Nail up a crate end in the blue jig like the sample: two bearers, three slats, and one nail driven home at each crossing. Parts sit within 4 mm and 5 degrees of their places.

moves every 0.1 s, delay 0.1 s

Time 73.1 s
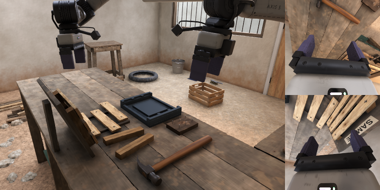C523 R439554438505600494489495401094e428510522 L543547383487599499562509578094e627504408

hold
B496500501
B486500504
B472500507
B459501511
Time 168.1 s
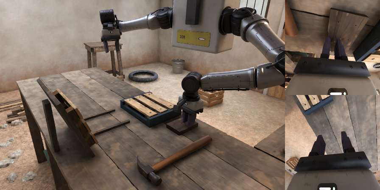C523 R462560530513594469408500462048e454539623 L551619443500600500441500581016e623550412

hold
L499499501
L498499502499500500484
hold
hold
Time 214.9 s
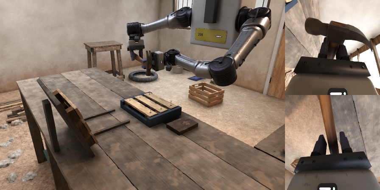C523 R494578557511594468406500467040e492547653 L502574519406512467489401497024e588568465

hold
R499500499500500499460
hold
R500499500500500500500
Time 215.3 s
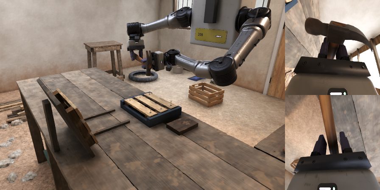C523 R494578557512594468406500467040e492547653 L502574519406512467489401497024e588568465

hold
hold
hold
hold
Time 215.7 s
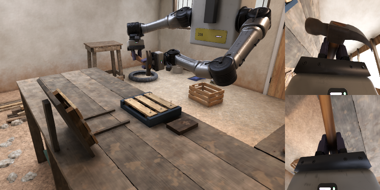C523 R494578557511594468406500467024e492547653 L502574519406512467489401497024e588568465

hold
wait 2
R499563499501500499500 L499562500501500499500e511524511
R498618499501499498500 L499618500502499498500e520546525
R505552502501499498500 L506552502e509521511
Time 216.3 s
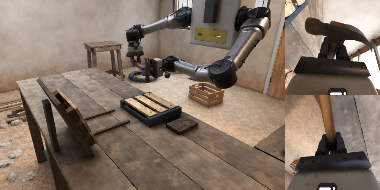C523 R493603556513594469406502467024e495556652 L500600518407513466488401495025e593578470

R504431502 L504431502e488472485
R498433499 L500436498
R495537498 L495535497e507515508
R503587502 L502586500e515534518
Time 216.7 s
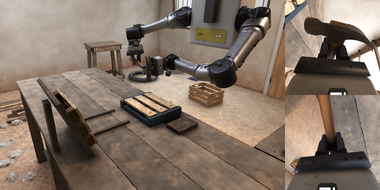C523 R491594556512594469406501467024e494553652 L499592518407514466487401495024e591575468

R509502504501500498500 L509501503e500500499
R501412500 L503419499501499498500e486467482
R495468497 L495466496e497490494
R496577499 L495575497e514531518
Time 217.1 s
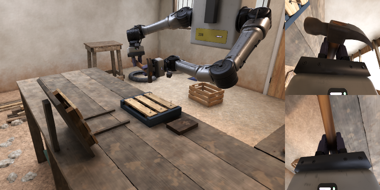C523 R493584557513594469406502467024e493550652 L501581519407513466487401496024e590572467

R507565504 L507564503501500499500e511525513
R509455504 L508454503e493482489
R497420499 L500425498e490473484
R492511497 L492509496e503505503
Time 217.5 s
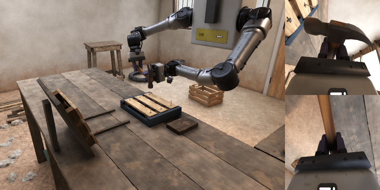C523 R494586557514594469406503467024e493550652 L502583519407515466485401496024e590572467

R500589501 L499588499e515534520
R511527505 L510526503e505510505
R505419502 L505421501e486468482
R494447498 L496447497e493482489
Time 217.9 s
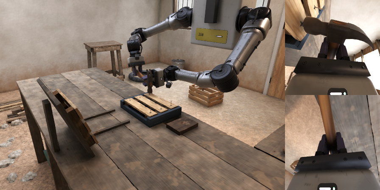C523 R496596557514594469406503467024e495556652 L503593520407516466485401496024e592577470

R493555498500500499500 L493553496500500500500e510521512
R505585503501500498500 L505583501e515533518
R511489505501500500500 L510487503499500501500e498496497
R499402501500500502500 L502408499e485464480
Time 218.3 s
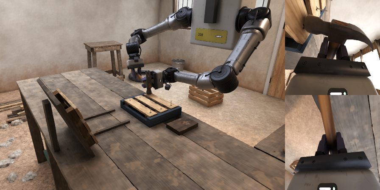C523 R495605557515594469406504467024e495557652 L502601519407515466485401498025e593579471

R494417499500499501500 L495416497e486469485
R498470500 L497469498500500501500e494488495
L504498500
hold
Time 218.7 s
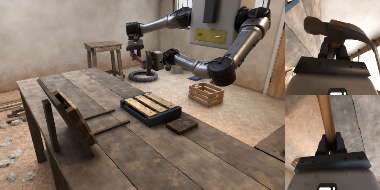C523 R495578557513594469406502467024e491547652 L502575519407515467486401496024e588569465

R497510500 L497507498
R495558499 L494557497500499501500e512524511
R498612499 L498611497e520544525
R504568502 L504566500e512526515
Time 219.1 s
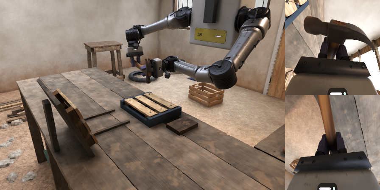C523 R493602556513594469406502467024e495556652 L500599518407514466487401495024e593579470

R504456502 L503453501e492482489
R498415499 L500421498e488471482
R496501498 L495499497e501501500
R500592500 L499591499e515535521
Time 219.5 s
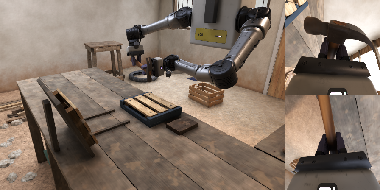C523 R492585556512594469406501466024e493550652 L500582518407514466487401495024e590572467

R508546504 L508545503e508517509
R505436503 L505434502e489474485
R497425498501499500500 L498428497
R494524498 L493521496e505509505
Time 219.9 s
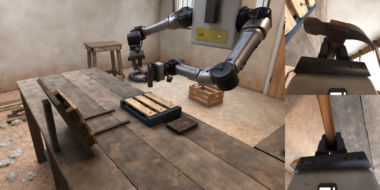C523 R493586556512594469406501466024e493550652 L501583519407514466486401495024e590572467

R502594501 L501592500e515535521
R510525505 L509524503e504509505
R502419502 L503422500e487469482
R495440498 L496439496e491479487
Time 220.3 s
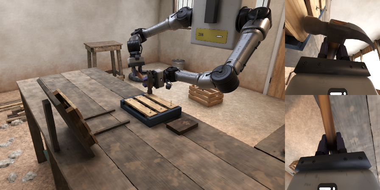C523 R495590557513594469406502466024e493551652 L503588519407514466487401495024e591574468

R495546498 L494544496e508518510
R505590503 L504589501e515534520
R510503505 L509501503e500500500
R499410501 L501416499e486467481
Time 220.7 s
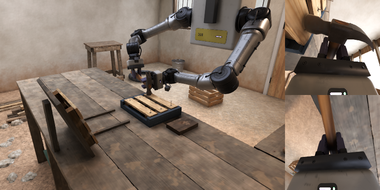C523 R495601557513594469406502467024e495556652 L503598519407515466486401496025e593578470

R493458498 L494457496e494486491
R496566499 L496565497e511525515
R508579504501500499500 L507578502500500500500
R509475505500500501500 L509473503499500502500e497491494
